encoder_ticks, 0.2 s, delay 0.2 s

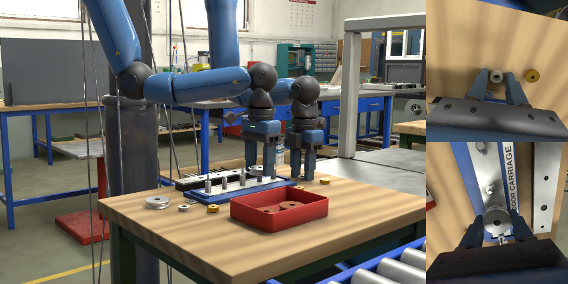R joints -41 14 85 0 -99 -49, 412 75 930, -1 0 -100, -100 0 1, 52. L joints 1 -2 98 0 -96 -91, 423 221 896, 0 0 -100, 100 0 0, 36. Torso joints 822. Base. Camera 1235 -698 1191, -78 60 -17, 61 80 0
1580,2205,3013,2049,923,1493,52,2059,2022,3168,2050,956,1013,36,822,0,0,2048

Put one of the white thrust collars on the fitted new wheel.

1580,2205,2974,2049,963,1493,42,2059,2022,3165,2050,958,1013,11,822,0,0,2048
